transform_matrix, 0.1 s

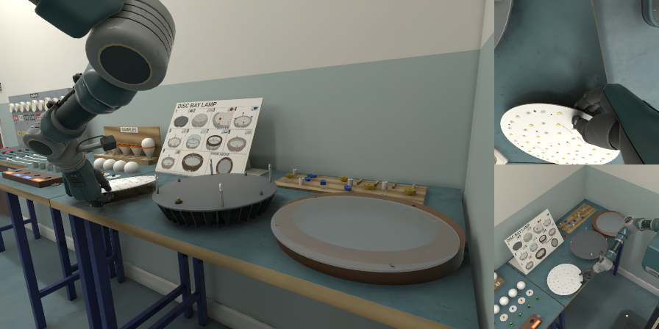R 482 136 61, 80 55 -23, -19 -13 -97, 0, tips 18 63 117, 23 72 125, 6 74 124, -10 41 57, -22 41 52. Base. Camera 76 -585 249, 81 55 -21, 55 -83 -5
matrix: 0.569 -0.192 0.800 0.482 -0.822 -0.127 0.554 0.136 -0.005 -0.973 -0.230 0.061; gripper: 0.000; thumb: 0.018 0.063 0.117; index: 0.023 0.072 0.125; middle: 0.006 0.074 0.124; ring: -0.010 0.041 0.057; little: -0.022 0.041 0.052
base: 0.000 0.000 0.000

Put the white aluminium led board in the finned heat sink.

matrix: 0.569 -0.163 0.806 0.482 -0.822 -0.103 0.560 0.136 -0.008 -0.981 -0.192 0.064; thumb: 0.019 0.082 0.104; index: 0.021 0.054 0.120; middle: 0.006 0.057 0.118; little: -0.021 0.041 0.052
